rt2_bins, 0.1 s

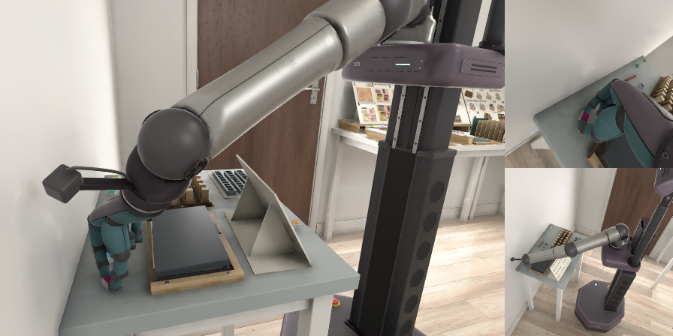R 726 77 20, 8 2 -100, 28 -96 0, 8, tips 15 29 125, 15 61 126, 7 44 72, -10 41 64, -21 39 58. Base. Camera 774 505 300, -52 -81 -28, -85 53 5

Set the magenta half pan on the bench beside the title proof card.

0 121 121 136 128 128 137 244 128 128 128 128 127 128 128 128 128 128 128 128 128 128 128 128 128 128
